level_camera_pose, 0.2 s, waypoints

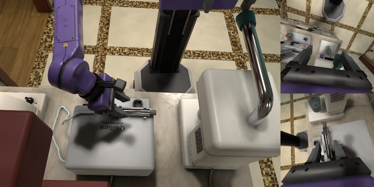R -19 574 251, 57 82 -2, -3 0 -100, 42. L 245 364 453, 0 100 0, 100 0 6, 94. Camera 784, 5 89 46, 100 -5 0
R495643313557582498497500400042 L561591363500600500600500506094

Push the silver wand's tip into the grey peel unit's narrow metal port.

R497645313
